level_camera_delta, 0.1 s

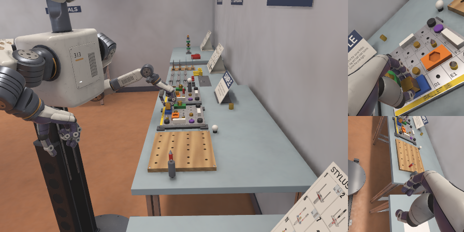R -319 335 622, 0 100 1, 55 0 84, 39, tips 15 20 124, 24 74 126, 6 74 125, -10 40 66, -22 39 59. L -64 528 1439, 0 100 0, -100 0 4, 22, tips 16 -28 124, 24 -66 125, 7 -66 124, -10 -43 56, -22 -42 51. Base. Camera 589, -2 39 92, 100 5 0

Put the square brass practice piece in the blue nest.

R500500500t500500500i499500500m500501500r500500500l500500500 L501502502501501500485t503473490i498514495m499513495r500501500l501501501
